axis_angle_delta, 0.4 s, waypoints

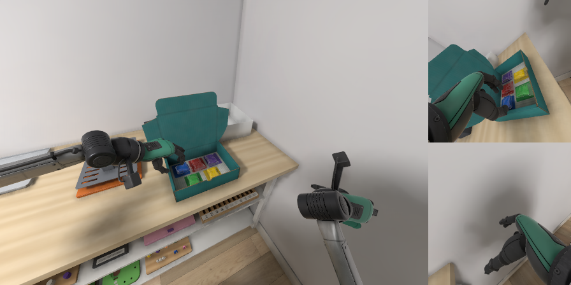R 354 -407 100, 65 -40 -64, -53 -85 -1, 96, tips 15 -12 123, 23 106 124, 6 106 125, -10 40 66, -21 39 60. L 499 93 118, 26 -11 -96, -55 80 -24, 38, tips 15 -23 124, 24 -77 126, 6 -76 125, -10 -40 66, -21 -39 59. Base. Head -6 30. Camera 150 -9 480, 79 -9 -61, -10 -99 1

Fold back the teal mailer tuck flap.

right position: 0.0 0.0 0.0; thumb: 0.0 0.0 0.0; index: 0.0 0.0 0.0; middle: 0.0 0.0 0.0; ring: 0.0 0.0 -0.1; little: 0.0 0.0 0.0
left position: -1.5 0.8 -1.0; rotation: -0.72 0.03 -0.69 17.4; gripper: 2.7; thumb: 0.0 -0.5 -0.1; index: 0.0 1.0 0.0; middle: 0.0 0.8 0.0; ring: 0.0 0.0 0.0; little: 0.0 0.0 0.0
base: 0.0 0.0 0.0
head: 0.8 0.1
